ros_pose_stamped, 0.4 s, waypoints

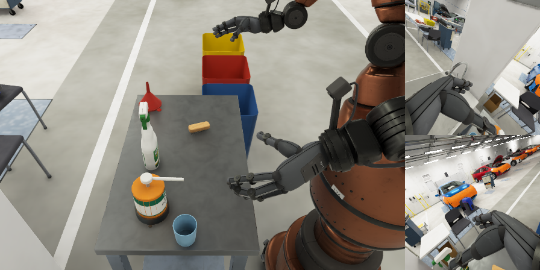R 432 -384 460, 88 35 -33, 34 -94 -10, 81, tips 13 -10 103, 18 89 104, 3 90 105, -11 90 102. L 518 169 502, 62 -69 -38, -65 -72 25, 81, tips 13 10 103, 18 -89 104, 3 -89 105, -11 -90 102. Camera 648 472 854, -13 -72 -68, -99 17 0
right_pose: {position: {x: 0.4322, y: -0.3842, z: 0.4602}, orientation: {x: -0.807, y: -0.112, z: -0.563, w: 0.139}}
right_gripper: {position: 0.0806}
right_thumb: {thumb_x: 0.0125, thumb_y: -0.0103, thumb_z: 0.1033}
right_index: {index_x: 0.0178, index_y: 0.0890, index_z: 0.1043}
right_middle: {middle_x: 0.0033, middle_y: 0.0896, middle_z: 0.1053}
right_ring: {ring_x: -0.0106, ring_y: 0.0899, ring_z: 0.1022}
left_pose: {position: {x: 0.5185, y: 0.1688, z: 0.5017}, orientation: {x: 0.796, y: -0.231, z: 0.474, w: 0.297}}
left_gripper: {position: 0.0806}
left_thumb: {thumb_x: 0.0126, thumb_y: 0.0103, thumb_z: 0.1033}
left_index: {index_x: 0.0178, index_y: -0.0890, index_z: 0.1043}
left_middle: {middle_x: 0.0033, middle_y: -0.0895, middle_z: 0.1053}
left_ring: {ring_x: -0.0106, ring_y: -0.0901, ring_z: 0.1021}

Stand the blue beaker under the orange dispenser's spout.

right_pose: {position: {x: 0.4327, y: -0.3843, z: 0.4600}, orientation: {x: -0.807, y: -0.112, z: -0.563, w: 0.139}}
left_pose: {position: {x: 0.5487, y: 0.1239, z: 0.3610}, orientation: {x: 0.839, y: -0.299, z: 0.391, w: 0.233}}
